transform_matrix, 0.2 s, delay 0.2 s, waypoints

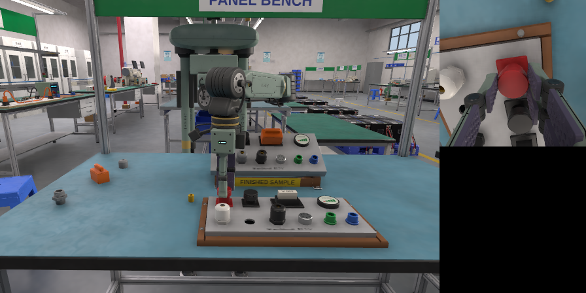R 809 34 71, 0 0 -100, -99 16 0, 33. Base. Camera 1429 16 336, -97 1 -26, 1 100 1
matrix: -0.161 -0.987 0.000 0.809 -0.987 0.161 -0.002 0.034 0.002 0.000 -1.000 0.071; gripper: 0.033
base: 0.000 0.000 0.000

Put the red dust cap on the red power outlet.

matrix: -0.161 -0.987 0.002 0.809 -0.987 0.161 -0.001 0.034 0.001 -0.002 -1.000 0.055; gripper: 0.000
